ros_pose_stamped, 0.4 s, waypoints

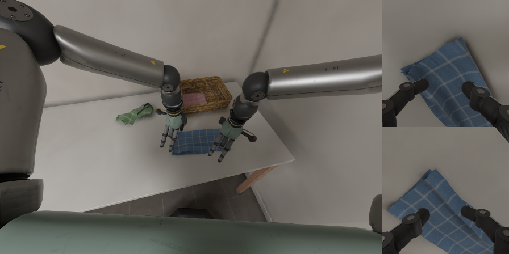R 465 -139 87, 5 7 -100, -86 52 -1, 40, tips 0 -30 145, 23 103 129, 0 28 146, -23 102 129. L 507 83 77, 0 -2 -100, 90 -44 1, 42, tips 0 31 145, 23 -100 131, 0 -29 146, -23 -99 132. Base. Camera 131 3 614, 61 3 -79, 4 -100 0
right_pose: {position: {x: 0.4651, y: -0.1386, z: 0.0867}, orientation: {x: -0.492, y: 0.870, z: 0.018, w: 0.042}}
right_gripper: {position: 0.0397}
right_thumb: {thumb_x: 0.0000, thumb_y: -0.0297, thumb_z: 0.1449}
right_index: {index_x: 0.0230, index_y: 0.1026, index_z: 0.1293}
right_middle: {middle_x: 0.0000, middle_y: 0.0278, middle_z: 0.1464}
right_ring: {ring_x: -0.0230, ring_y: 0.1024, ring_z: 0.1289}
left_pose: {position: {x: 0.5066, y: 0.0832, z: 0.0771}, orientation: {x: 0.849, y: 0.529, z: -0.008, w: 0.008}}
left_gripper: {position: 0.0422}
left_thumb: {thumb_x: 0.0000, thumb_y: 0.0307, thumb_z: 0.1446}
left_index: {index_x: 0.0230, index_y: -0.1002, index_z: 0.1313}
left_middle: {middle_x: 0.0000, middle_y: -0.0292, middle_z: 0.1464}
left_ring: {ring_x: -0.0230, ring_y: -0.0989, ring_z: 0.1325}
base: {forward: 0.0000, left: 0.0000, turn_left: 0.000}

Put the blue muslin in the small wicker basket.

right_pose: {position: {x: 0.4590, y: -0.1190, z: 0.0858}, orientation: {x: -0.374, y: 0.925, z: 0.021, w: 0.059}}
right_gripper: {position: 0.0396}
right_thumb: {thumb_x: 0.0000, thumb_y: -0.0300, thumb_z: 0.1448}
right_index: {index_x: 0.0230, index_y: 0.1026, index_z: 0.1294}
right_middle: {middle_x: 0.0000, middle_y: 0.0279, middle_z: 0.1463}
right_ring: {ring_x: -0.0230, ring_y: 0.1020, ring_z: 0.1293}
left_pose: {position: {x: 0.5252, y: 0.0660, z: 0.0855}, orientation: {x: 0.913, y: 0.407, z: -0.014, w: 0.009}}
left_gripper: {position: 0.0366}
left_thumb: {thumb_x: 0.0000, thumb_y: 0.0289, thumb_z: 0.1446}
left_index: {index_x: 0.0230, index_y: -0.1022, index_z: 0.1296}
left_middle: {middle_x: 0.0000, middle_y: -0.0265, middle_z: 0.1459}
left_ring: {ring_x: -0.0230, ring_y: -0.1019, ring_z: 0.1296}
base: {forward: 0.0002, left: 0.0000, turn_left: 0.000}
